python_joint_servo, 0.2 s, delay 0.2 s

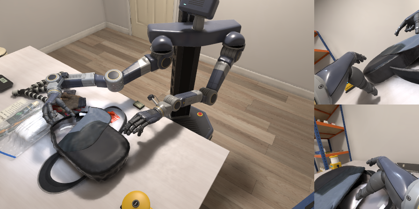R joints 67 85 78 24 7 -99 -46, 412 -713 873, 68 53 -50, 73 -47 49, 96, tips 15 -12 123, 24 105 124, 6 106 125, -10 40 66, -21 39 60. L joints -47 59 -16 50 3 -19 11, 513 -414 843, 44 -65 -62, -35 51 -79, 96, tips 15 12 123, 21 -106 124, 4 -106 125, -13 -107 122, -28 -104 102. Torso joints 322. Camera 1083 -408 1547, -71 13 -69, 16 99 1
right.servo_j([1.176, 1.476, 1.369, 0.427, 0.119, -1.736, -0.796])
right.gripper.move(0.096)
right.move_thumb(0.015, -0.012, 0.123)
right.move_index(0.024, 0.105, 0.124)
right.move_middle(0.006, 0.106, 0.125)
right.move_ring(-0.010, 0.040, 0.066)
right.move_little(-0.021, 0.039, 0.060)
left.servo_j([-0.814, 1.038, -0.283, 0.869, 0.053, -0.330, 0.192])
left.gripper.move(0.096)
left.move_thumb(0.015, 0.012, 0.123)
left.move_index(0.021, -0.106, 0.124)
left.move_middle(0.004, -0.106, 0.125)
left.move_ring(-0.013, -0.107, 0.122)
left.move_little(-0.028, -0.104, 0.102)
torso.move(0.322)

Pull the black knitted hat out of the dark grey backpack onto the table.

right.servo_j([1.175, 1.472, 1.368, 0.430, 0.120, -1.738, -0.798])
right.move_index(0.023, 0.106, 0.124)
left.servo_j([-0.818, 1.034, -0.274, 0.866, 0.055, -0.326, 0.183])
torso.move(0.321)
